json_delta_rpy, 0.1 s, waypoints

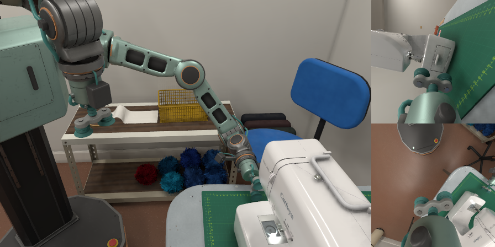R 486 31 1083, 0 0 -100, 0 100 0, 40. L 688 354 797, 74 -67 -4, -3 3 -100, 0. Camera 888 -170 1367, -55 62 -55, 75 67 0

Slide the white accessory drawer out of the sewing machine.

{"right": {"position": {"x": 0.1, "y": -0.4, "z": 0.0}}, "left": {"position": {"x": 28.0, "y": -30.3, "z": -5.0}, "rotation": {"roll": 0.1, "pitch": 0.0, "yaw": 0.1}}}
